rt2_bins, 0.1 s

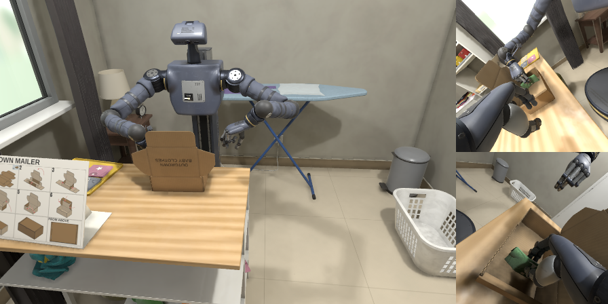R 523 -45 67, -1 0 -100, -5 100 0, 10, tips 15 34 123, 22 59 124, 6 59 123, -11 43 56, -22 42 51. L 466 242 172, 1 -17 -98, -5 98 -17, 26, tips 15 -26 124, 23 -67 125, 6 -67 125, -10 -40 66, -21 -39 60. Base. Camera 1597 385 745, -87 -13 -47, -12 99 -3

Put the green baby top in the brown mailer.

0 128 132 125 132 128 128 255 128 128 128 128 128 128 128 128 128 128 128 128 128 128 128 128 128 128 128 128 128 185 128 128 128 128 128 128 128 128 128 128 128 128 128 128 128 128 128 128
